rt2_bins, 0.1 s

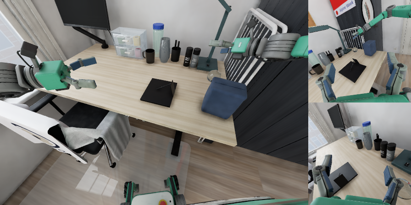R 637 -368 262, 79 54 -29, 38 -81 -46, 116. L 445 135 292, 21 -97 -7, -98 -21 -2, 116. Base. Camera 118 -13 485, 66 -7 -74, -11 -99 0

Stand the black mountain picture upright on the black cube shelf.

0 133 146 126 123 138 121 0 128 128 128 128 128 128 0 128 128 128
